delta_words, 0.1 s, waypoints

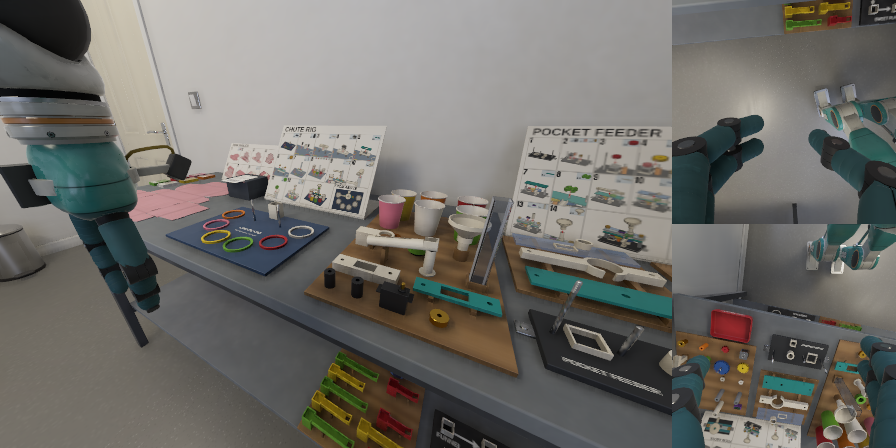R 364 -100 0, 0 100 0, -97 0 24, 126, tips 0 -75 146, 12 74 147, -12 74 147. L -216 159 196, 0 100 0, 80 0 -60, 39, tips 0 30 146, 12 -25 147, -12 -25 147. Base. Head 14 24. Camera 270, 0 41 91, 100 0 0

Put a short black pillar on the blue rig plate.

R left 1 tipaway 1i500500500m500500500 L up 1 close 14t500487497i500509498m500509498 B510500472 E498499
